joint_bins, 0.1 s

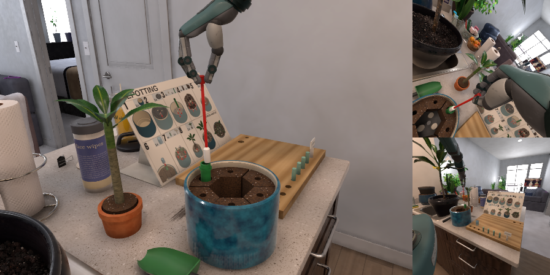R joints -52 20 93 30 0, 419 487 1263, 0 0 -100, 61 79 0, 4, tips 15 35 124, 24 53 125, 6 55 125. Torso joints 790. Base. Camera -84 759 1358, 82 -45 -36, -49 -87 -3

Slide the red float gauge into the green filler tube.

128 128 128 128 128 0 128 128 128 129 129 128 128 128 128 128 128 128 128
